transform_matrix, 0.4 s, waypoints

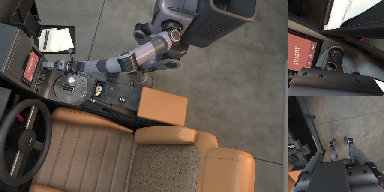R 400 47 1060, 0 0 -100, 0 -100 0, 94. L 636 485 872, 91 3 -40, -39 -20 -90, 44. Camera 333 1016 2355, -16 -32 -94, -96 -18 22
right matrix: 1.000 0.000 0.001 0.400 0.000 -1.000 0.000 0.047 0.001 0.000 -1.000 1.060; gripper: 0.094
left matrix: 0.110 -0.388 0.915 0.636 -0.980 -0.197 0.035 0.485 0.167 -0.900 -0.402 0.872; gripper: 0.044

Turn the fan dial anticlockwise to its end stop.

right matrix: 1.000 0.000 0.000 0.401 0.000 -1.000 0.000 0.047 0.000 0.000 -1.000 1.059
left matrix: 0.215 -0.356 0.909 0.635 -0.895 -0.445 0.037 0.484 0.391 -0.822 -0.415 0.871; gripper: 0.038
